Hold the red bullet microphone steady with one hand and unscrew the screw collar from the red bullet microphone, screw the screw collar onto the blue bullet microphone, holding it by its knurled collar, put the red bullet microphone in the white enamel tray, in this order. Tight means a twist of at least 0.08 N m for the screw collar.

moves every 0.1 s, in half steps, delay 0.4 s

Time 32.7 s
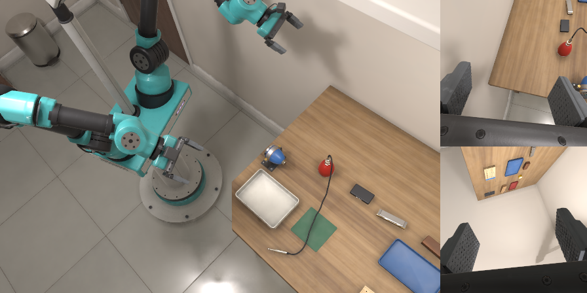C561 R444744366576562479542477588094 L524748477573556461440525424094

hold
L505510491500504502500
L511524478501508506500
L519544461499514510500
L524560446498522512500
L527572437498526512500
L527572435496526513500
L527572433494524511500
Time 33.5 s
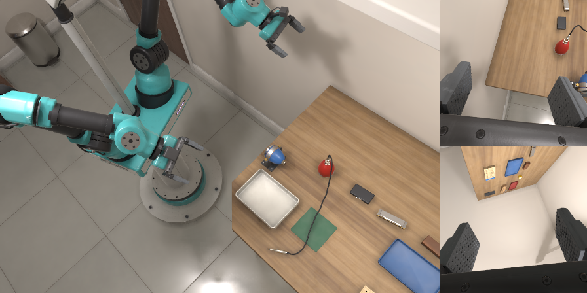C561 R444743366576562479542477588094 L526750475570558459437524426094

L525572436493524509500
L522568440491522507500
L521572438489522506500
L522580430486524504500
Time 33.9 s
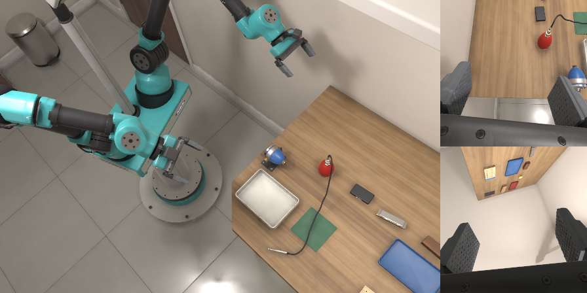C561 R444743366576562479543477588094 L532766460554564445421515440094

L523592424482524505500
L523592426482522503500
L524596428482518499500
L520596432479516497500
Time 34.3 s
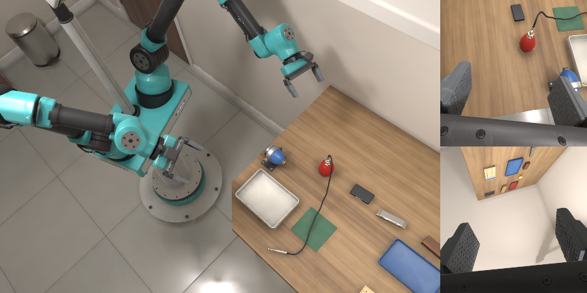C561 R444743366576562479542477588094 L536783446540562432411506454094

L519598437479514497500
L520600441479510495500
L516596445481506493500
L511582454485502494500
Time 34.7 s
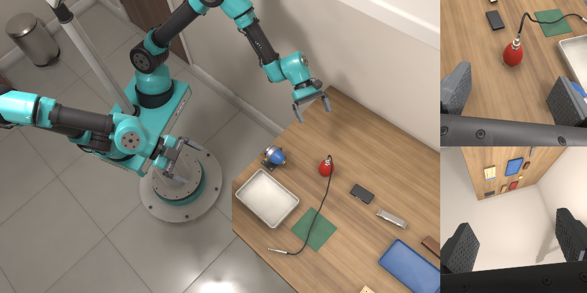C561 R444743366576562479543477588094 L541801432528554421406500467094

L507562467492500497500
L505544479496500499500
L503524490
L501508496
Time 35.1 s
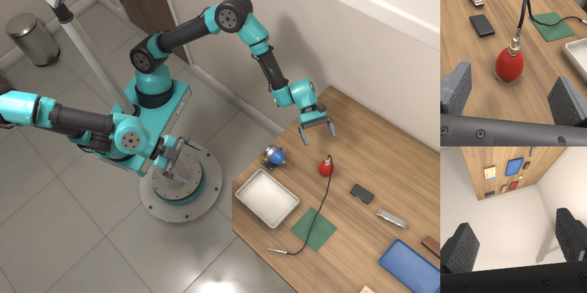C561 R444743366576562479543477588094 L545824417523539411403499475094

hold
hold
L504516483
L509532466
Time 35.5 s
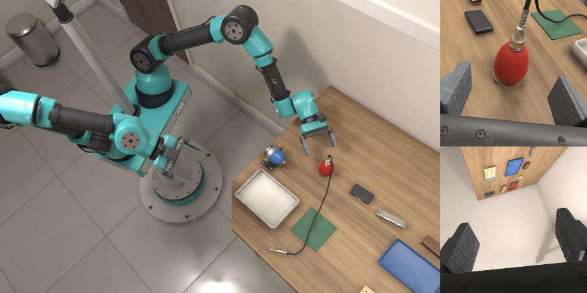C561 R444743366576562479542477588094 L546832413523536409403500475094

L513540454
L515536449
L513530448
L511520452500500500486
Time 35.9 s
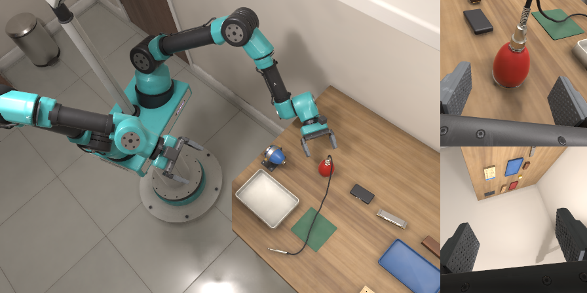C561 R444743366576562479542477588094 L546834412523536409403500475094

L509512464
L507506477
L504502487
L501500496
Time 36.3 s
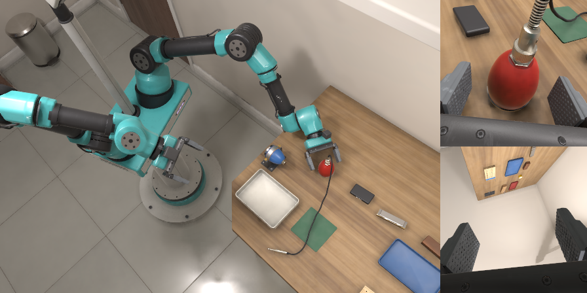C561 R444743366576562479543477588094 L549842400523536409403500476094

hold
L500500500500500500460
L500500500500500500460
L500500500500500500460
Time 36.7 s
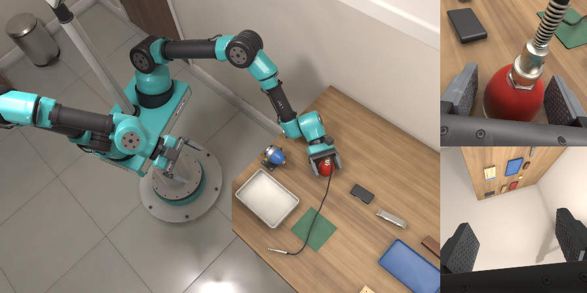C561 R444743366576562479542477588094 L550843395523536409403500476080

L500500500500500500460
L500500500500500500490
L500500500500500500490
L500500500500500498490
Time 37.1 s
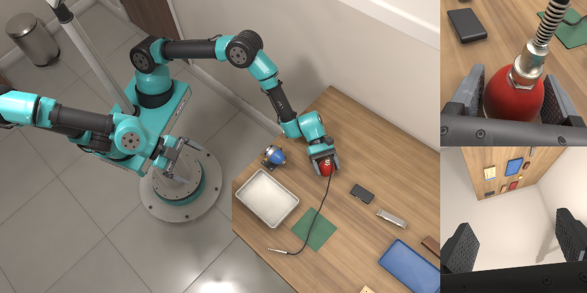C561 R444743366576562479542477588094 L550843395523536409403500476062

hold
L500500500500500500500
hold
hold
hold
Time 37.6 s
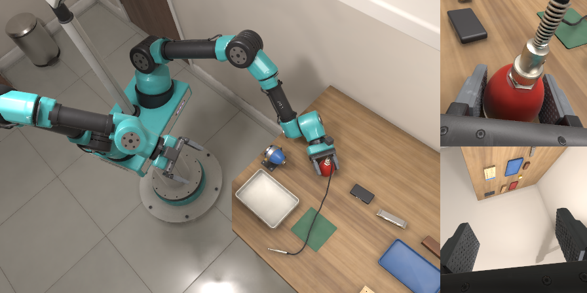C561 R444743366576562479542477588094 L550843395523536409403500476061

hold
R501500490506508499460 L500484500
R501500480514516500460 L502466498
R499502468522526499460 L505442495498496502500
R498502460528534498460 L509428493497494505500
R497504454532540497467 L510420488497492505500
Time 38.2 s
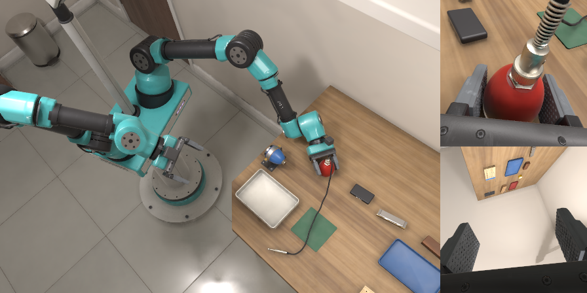C561 R444743366576562479543477587094 L550843395523536410403500476061

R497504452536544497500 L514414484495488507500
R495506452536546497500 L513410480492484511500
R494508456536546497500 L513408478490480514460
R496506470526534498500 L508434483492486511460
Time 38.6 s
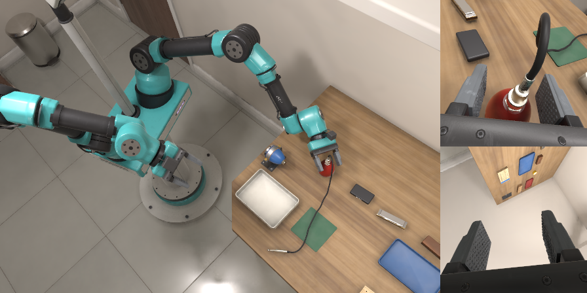C561 R444744358572565475560462570059 L552830394525535410404497472061

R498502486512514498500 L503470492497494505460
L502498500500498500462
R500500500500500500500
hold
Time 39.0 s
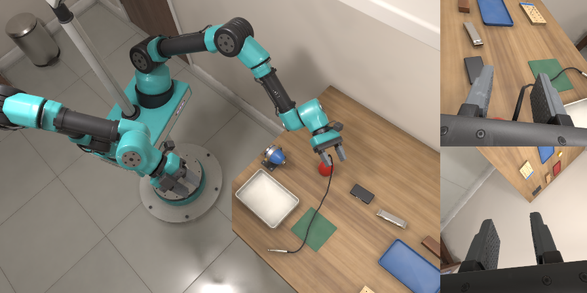C561 R443745348564571471576445535040 L554811389533532411408488462043

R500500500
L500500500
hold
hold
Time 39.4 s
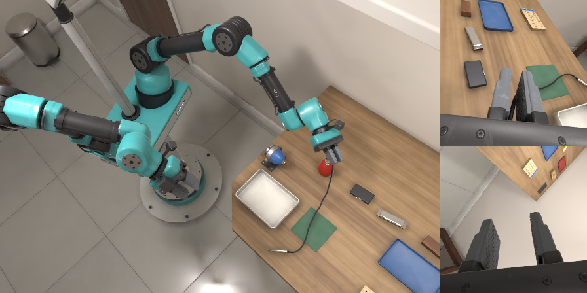C561 R443746348564571471577444531040 L555809389534532411409486460011

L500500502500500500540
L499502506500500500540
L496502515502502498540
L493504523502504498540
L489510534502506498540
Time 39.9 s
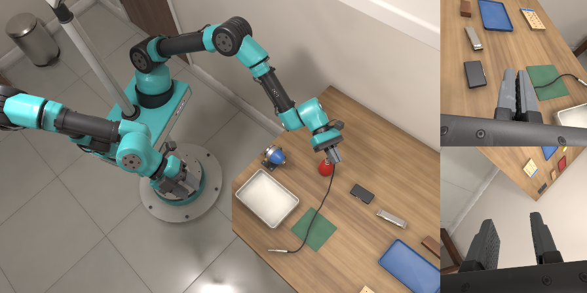C561 R443746348564571471577444531040 L555809389534532411409487460003

L486518542503508495540
L485528547505508493540
L483540551505510493540
L483548547505510493535
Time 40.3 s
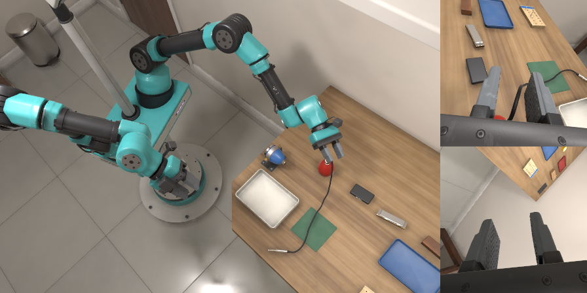C561 R443746348564571471577444531040 L553810393533532411408488462037

L484558545505510493500
L483564535505510495500
L486564530505508495500
L488550518503506495500
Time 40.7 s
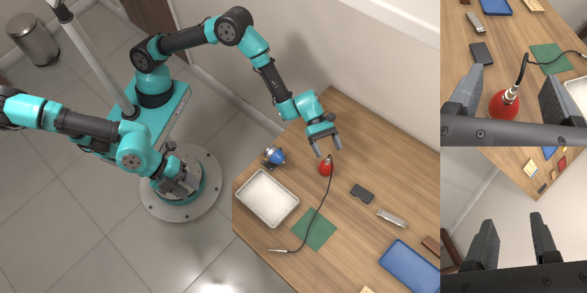C561 R443746348564571471577444531040 L550817404528533410406494468073

L494538511502504498500
L497520505
hold
hold
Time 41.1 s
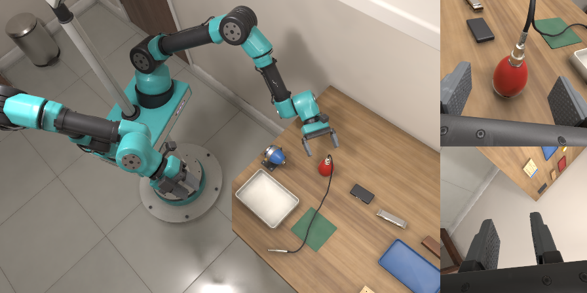C561 R443746348564571471577444531040 L547830411524536410404499474094

hold
L504514487
L508528473
L510534460500502500500
L512530456
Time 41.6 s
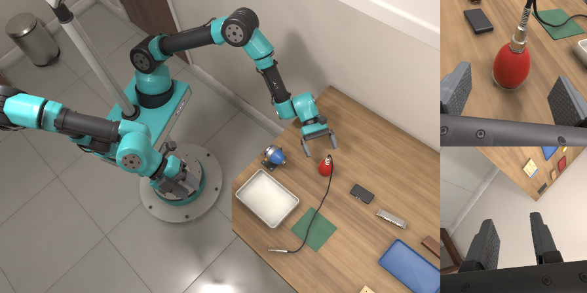C561 R443746348564571471577444531040 L546834412523536410403500475094

L511526454
L512518456500500500486
L509510466
L507506477
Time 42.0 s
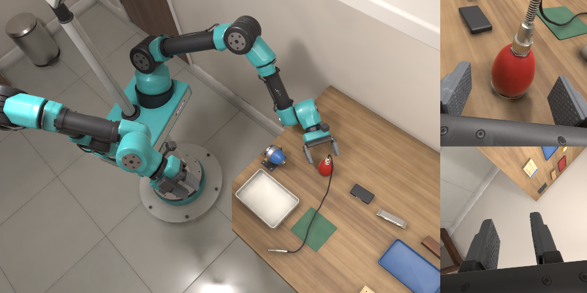C561 R443746348564571471577444531040 L548839405522536409403500476094

L502502488
hold
hold
L500500500500500500460
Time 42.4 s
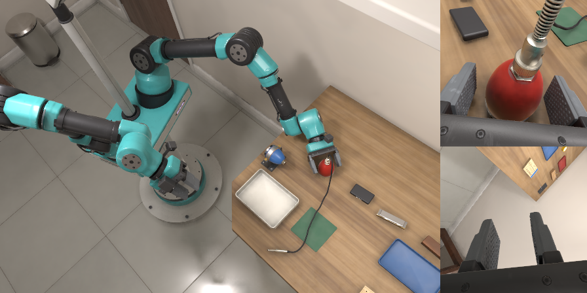C561 R443746348564572471577444531040 L550843397522536409403500476080

L500500500500500500460
L500500500500500500460
L500500500500500500460
L500500500500500500490
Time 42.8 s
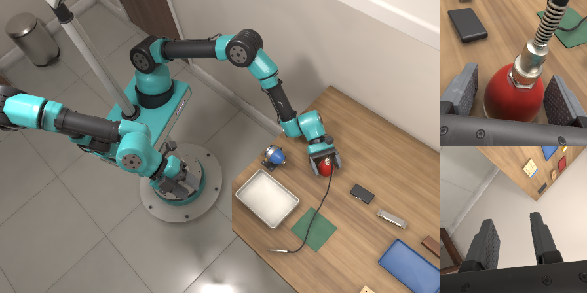C561 R443746348564571471577444531040 L550843396522536409403500476080

L500500500500500500490
L500500500500500500490
hold
hold
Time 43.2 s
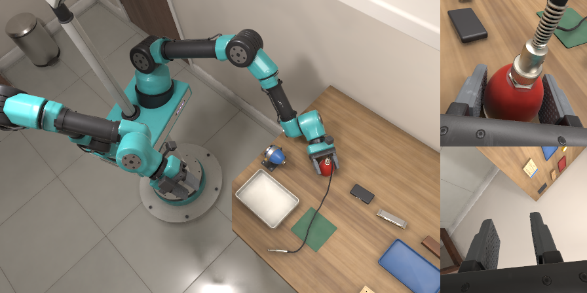C561 R443746348564571471577444531040 L550843396522536409403500476060

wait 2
R499502494506508499500 L502482500500498500500
R498504486514516498500 L504460497
R495506479522526497500 L507436493498496502500
R494508475528532498500 L509420491497494505500
R494510473532538497500 L512404486495488507500
R494510473536544497500 L515398480491484509500
R492510473538544496500 L515394476490480514500
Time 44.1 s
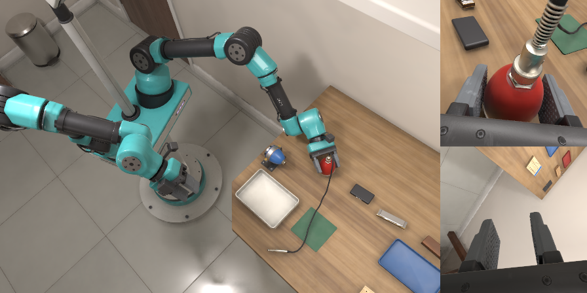C561 R442746346562573471578441520040 L551838395523536410403499475060

R493512477536544497500 L514394474486478516500
R493512479536544497500 L510394468483476521500
R495512481538544496500 L505396467481474525500
R496510484538544496500 L499396464478472528500
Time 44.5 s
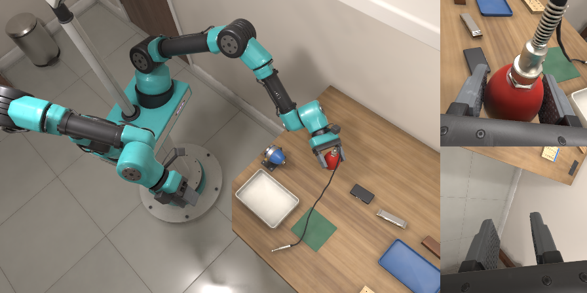C561 R441748340555579473577439481040 L554817392530533411406492466060

R498510488538544498500 L494404462476472530500
R499512490538544498500 L486410460475476534500
R501510492538542498500 L480418460473478536500
R501508494538542498500 L476428463473480536500
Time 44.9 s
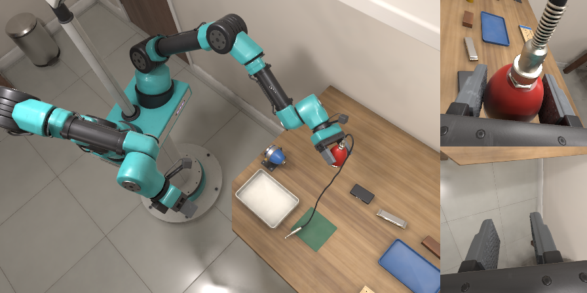C561 R439751335550584479562448441040 L556794385541528413418471451060

R503506495540542498500 L473438466475482538500
R504504499540542498500 L471446470478484540500
R506504501540542500500 L471454470478486542500
R508504503541540502500 L470462474480488541500
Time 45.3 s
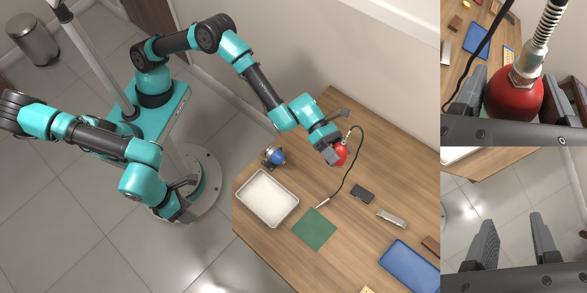C561 R439753333546588487540467415040 L553778377549524416436445446060

R508502503543540502500 L468466474480488543500
R511498504543538502500 L466468475480490543500
R513496506541536502500 L462474473482494543500
R515494508541536502500 L457474472482498543500
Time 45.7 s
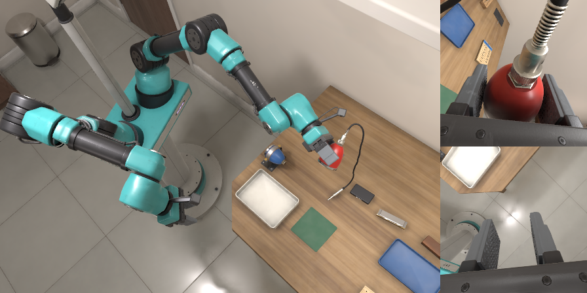C561 R440754333545590500510495401040 L547766371552525419463420452060

R517492508545536504500 L453472470480500545500
R519488507545534504500 L449470467480502545500
R520484509545534505500 L447470467482502545500
R520482509547532505500 L445468468482506545500
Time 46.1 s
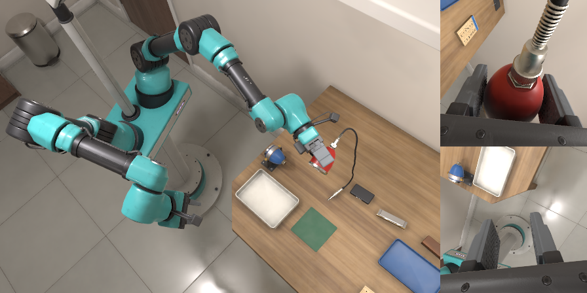C561 R443754334546588515481526406040 L539760365549530418495407463060

R522478509549530505500 L440464466482508545500
R524476509550530507500 L437460467482510543500
R524472509550528509500 L437456467482512543500
R525468508552524509500 L435452467480516543500
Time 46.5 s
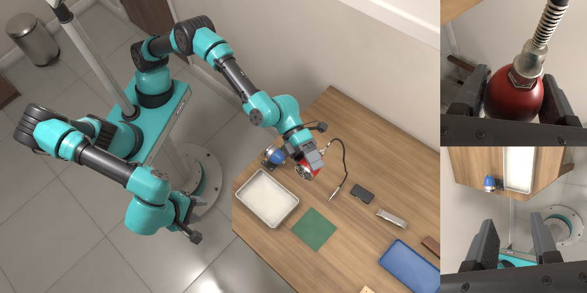C561 R447751336550580533454557432040 L527753357537533413532408478060

R525464506554522508500 L431448470480518543500
R523460507554520508500 L429442474482520541500
R523456505554518510500 L428436474481522539500
R523452505554512510500 L428430478479522539500
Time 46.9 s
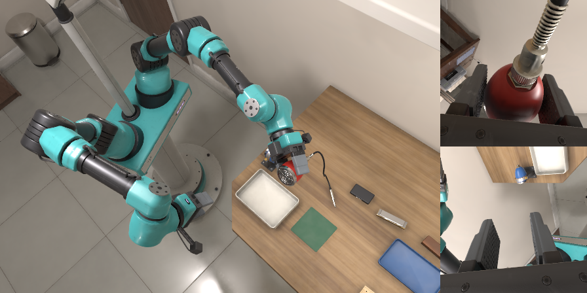C561 R452745338555567550439573470040 L512743350519530407560421486060

R521448503556508510500 L429426484479524537500
R518442501556506512500 L428420490479528535500
R516440500557502514500 L428418494479530535500
R512438500557494514500 L429414500479532533500
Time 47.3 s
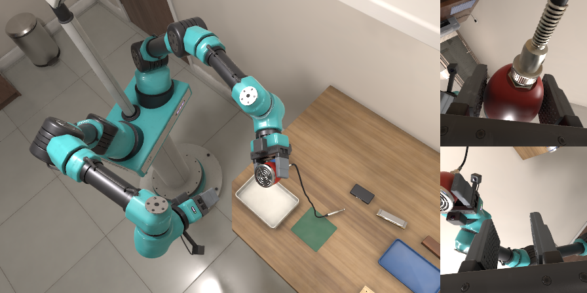C561 R458736339559547565431572509040 L497731344497519402580442486060

R508434501557490514500 L430410506478532531500
R505432503553482515500 L434410516478534528500
R503432506549476515500 L436408521477534526500
R504444514539472515500 L449420522479530521500
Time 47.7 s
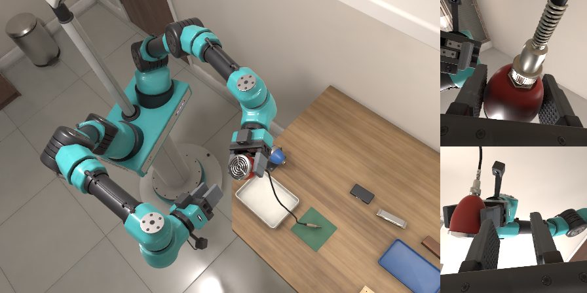C561 R462723340558522579426554539040 L480713342474500403590463476060

R505456521528472510500 L459436522482526517500
R510472525515478506500 L472456518488518512500
R512486525507486503500 L482470515491512505500
R509494517502492502500 L491484507
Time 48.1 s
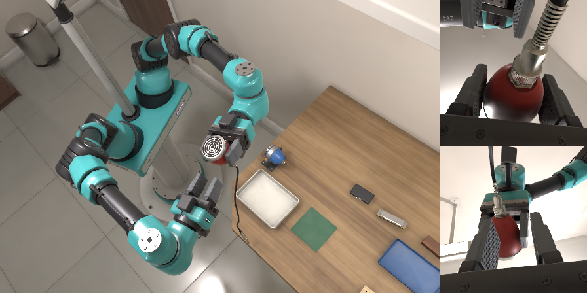C561 R463708341544496590415529543040 L466693345454478414588476459060

hold
hold
hold
L502500500500500502500
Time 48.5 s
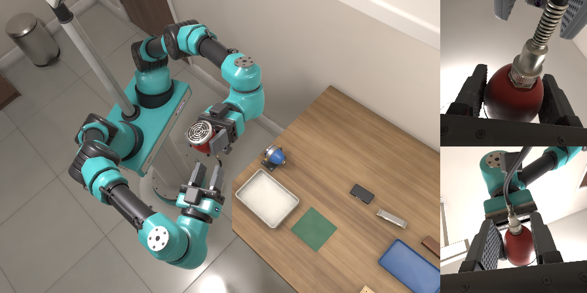C561 R464703346531489594408521533040 L460684349446467423584479450060

hold
hold
hold
hold
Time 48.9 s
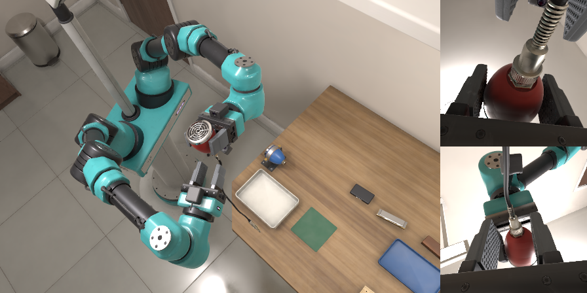C561 R465703346530489595408521532040 L460684349446467423584479450060

hold
hold
hold
hold
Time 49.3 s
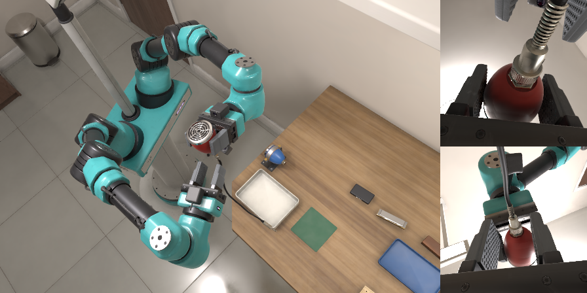C561 R465703346530489595408521532040 L461684349446466423584480450060

hold
hold
hold
hold
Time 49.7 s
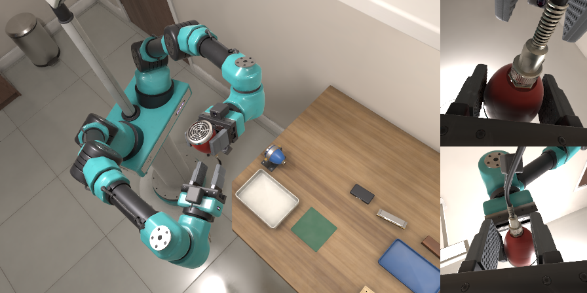C561 R465703346530489595408521532040 L461684349446466423584480450060

hold
hold
hold
hold
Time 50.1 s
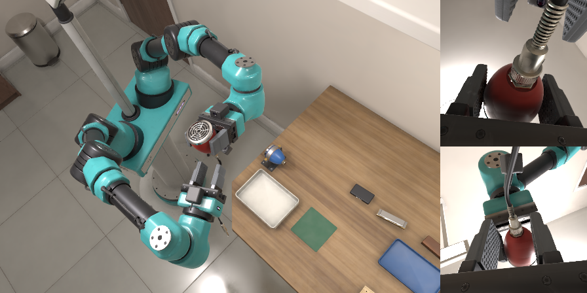C561 R465703346530489595408521532040 L461684349446466423584480450060

hold
hold
hold
hold
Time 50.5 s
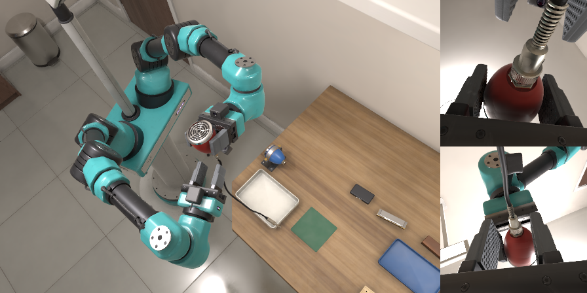C561 R465703346530489595408521532040 L461684349446466423584480450060

hold
hold
hold
R505490518
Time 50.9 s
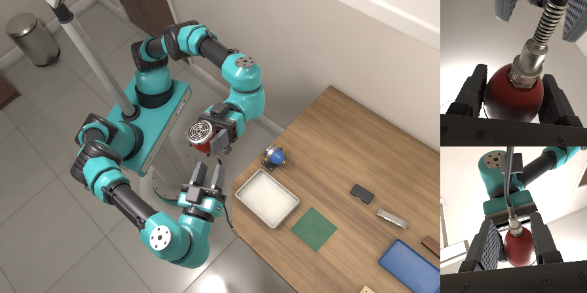C561 R465703346530489595408521532040 L461684349446466423584480450060

R511484533500500500492
R512484539 L498498502
R511492535500500500491
R508494527
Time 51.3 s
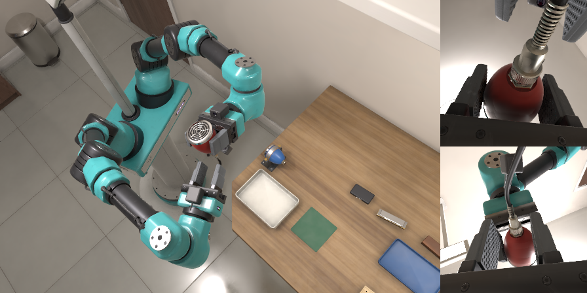C561 R465703346531489595408521532040 L461684349446466423584480450060

R504496516
hold
hold
R502502500500500500473
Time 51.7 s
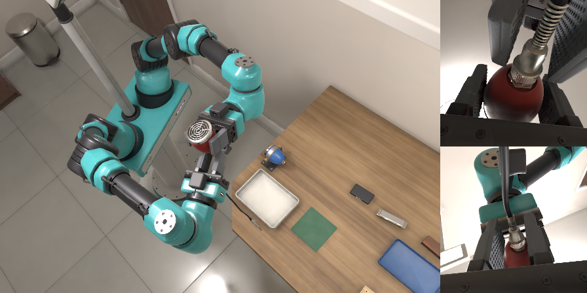C561 R467700354530489595408521532027 L460684349446466423584480450060

hold
hold
hold
hold
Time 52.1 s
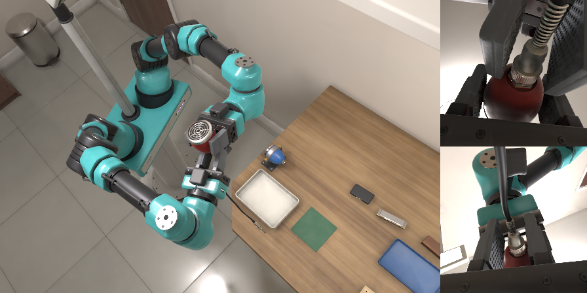C561 R468700355530489595408521532023 L460684349446466423584480450060

hold
R502498500504514499500
R504498497506530497500
R504496497508544497500
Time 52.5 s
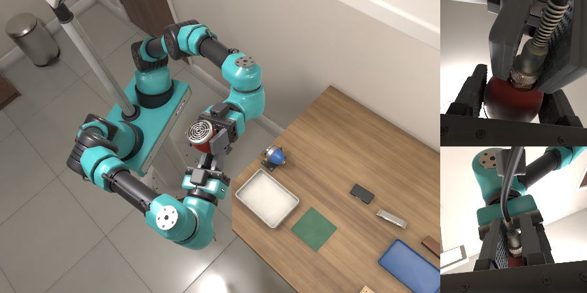C561 R468700355530489595408521532018 L461684349446467423584479450060

R507498495510552497500
R505496495511556494500
R505496493511556494500
R503496493512556496500
